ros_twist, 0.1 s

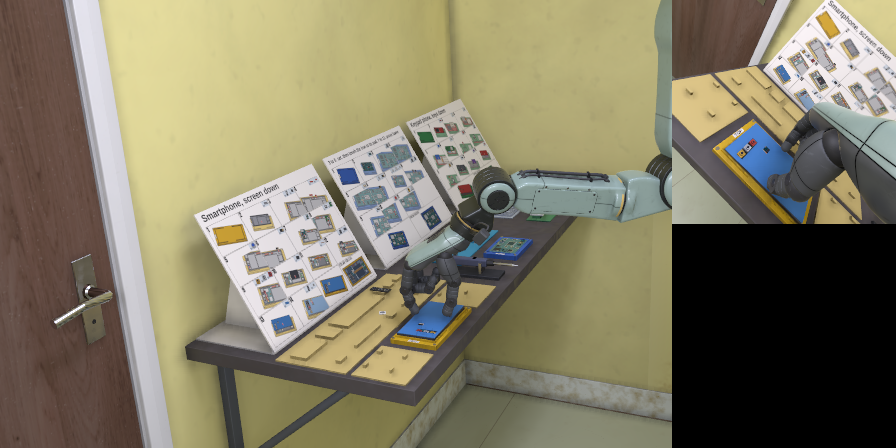R 477 235 44, 1 0 -100, 97 24 1, 26, tips 20 25 149, 20 88 150, 8 52 89, -13 48 80. Base. Camera -142 1501 649, 52 -80 -29, -85 -52 -9

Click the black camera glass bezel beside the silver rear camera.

twist: {linear: {x: 0.025, y: -0.014, z: 0.010}, angular: {x: 0.00, y: 0.00, z: -0.04}}
gripper: {position: 0.021}
thumb: {thumb_x: -0.001, thumb_y: 0.029, thumb_z: 0.000}
index: {index_x: 0.001, index_y: -0.025, index_z: 0.000}
middle: {middle_x: 0.000, middle_y: 0.000, middle_z: 0.000}
ring: {ring_x: 0.000, ring_y: 0.000, ring_z: 0.000}
cmd_vel: {linear: {x: 0.000, y: 0.000}, angular: {z: 0.00}}
